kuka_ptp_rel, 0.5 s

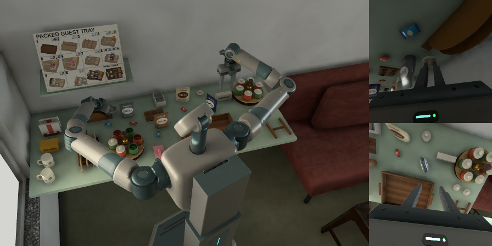R joints 90 78 -71 108 -85 107 -138, 490 -518 243, 1 0 -100, -20 -98 0, 58. L joints 85 25 -105 60 123 -36 137, 848 81 58, 35 -59 -73, 86 51 1, 16. Torso joints 655. Base. Camera -576 509 1558, 54 -38 -75, -54 -84 4

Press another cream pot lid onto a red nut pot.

R: PTP_REL {A1 0.04, A2 0.00, A3 0.02, A4 -0.10, A5 0.02, A6 0.06, A7 -0.09}
L: PTP_REL {A1 3.03, A2 10.02, A3 1.57, A4 14.42, A5 1.48, A6 -6.86, A7 -7.54}
L: GRIP(8.4)
